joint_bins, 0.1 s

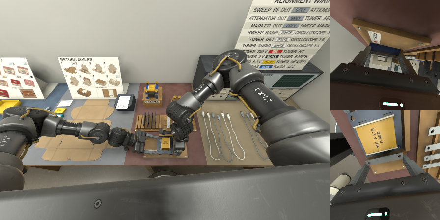R joints 88 4 -121 126 -65 -20 123, 323 -90 53, 0 0 -100, 100 -8 0, 95. L joints 66 38 -122 116 -4 -4 -131, 336 39 39, -7 -82 -56, 100 -8 0, 78. Torso joints 783. Base. Head -4 54. Camera 123 -5 670, 58 -5 -81, -8 -100 0

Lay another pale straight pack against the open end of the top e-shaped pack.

128 128 128 128 128 128 128 195 127 127 128 127 128 127 128 182 128 128 128 128 128 128
